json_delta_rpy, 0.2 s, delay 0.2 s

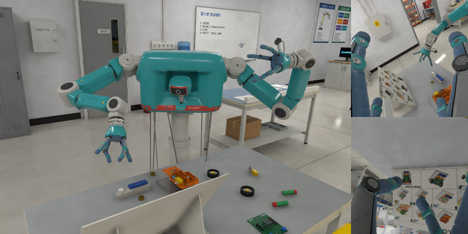R 503 -265 1049, 62 2 -78, 37 87 32, 32, tips 0 -23 123, 96 0 109, 0 23 123, -92 0 112. L 360 286 1395, 23 -97 -9, -90 -25 36, 126, tips 0 73 123, 73 0 123, 0 -73 123, -73 0 123. Base. Camera 1396 -64 1498, -95 3 -30, 2 100 2

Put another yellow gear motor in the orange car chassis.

{"right": {"position": {"x": -0.1, "y": 0.0, "z": -0.4}}, "left": {"position": {"x": -0.1, "y": -0.1, "z": 0.2}}, "base": {"forward": -0.8, "left": 0.7, "turn_left": -0.9}}
